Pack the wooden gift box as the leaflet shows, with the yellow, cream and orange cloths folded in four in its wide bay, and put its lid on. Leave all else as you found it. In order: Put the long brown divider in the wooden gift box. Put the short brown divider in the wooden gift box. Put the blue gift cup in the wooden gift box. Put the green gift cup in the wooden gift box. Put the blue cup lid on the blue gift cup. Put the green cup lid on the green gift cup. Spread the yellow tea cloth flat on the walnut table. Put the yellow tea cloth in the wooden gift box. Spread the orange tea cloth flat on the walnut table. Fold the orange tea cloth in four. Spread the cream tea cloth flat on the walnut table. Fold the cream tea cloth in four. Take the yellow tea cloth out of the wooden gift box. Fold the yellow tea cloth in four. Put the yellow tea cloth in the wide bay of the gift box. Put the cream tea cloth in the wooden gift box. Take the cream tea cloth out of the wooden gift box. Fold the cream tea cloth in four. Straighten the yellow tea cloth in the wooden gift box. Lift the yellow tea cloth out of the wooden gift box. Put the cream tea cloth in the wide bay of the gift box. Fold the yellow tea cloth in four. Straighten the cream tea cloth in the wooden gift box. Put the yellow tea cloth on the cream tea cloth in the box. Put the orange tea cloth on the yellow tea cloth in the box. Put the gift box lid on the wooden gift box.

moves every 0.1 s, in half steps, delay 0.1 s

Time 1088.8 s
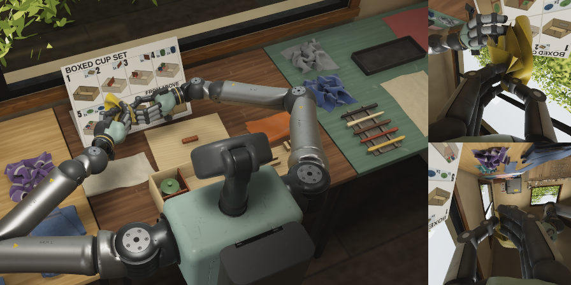C551 R451835549410510458542500409000t500490646i523504647m500507648r477503647e584804539 L447811527521521596402500521000t500514643i523503644m500497647r477504645e385794397

Rt500505498i500498499m500495498r500498499
Rt500509496i500497498m500492496r500496498
Rt500512495i500496498m500490496r500496498
hold
R500498500t500511495
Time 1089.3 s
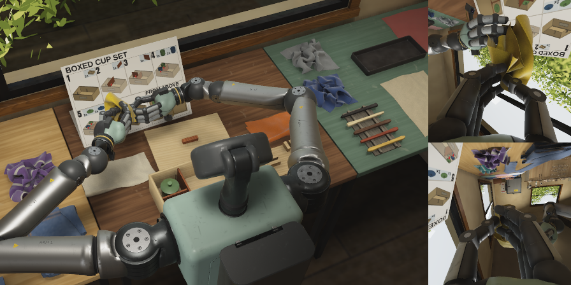C551 R451835549410510458542500409000t500491646i523499645m500508649r477498646e584804539 L447811527521521596402500521000t500514643i523503644m500497647r477504645e385794397

hold
R500498500
R502498501
R502498501
R500498500
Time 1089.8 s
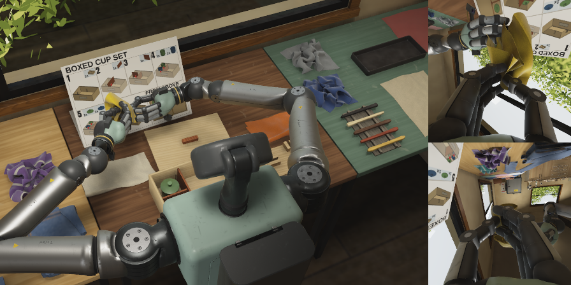C551 R451835549410510458542500409000t500492646i523497645m500508649r477497645e583804539 L447811527521521596402500521000t500514643i523503644m500497647r477504645e385794397

R500498500
R500498500
R502498501
R502498501
hold
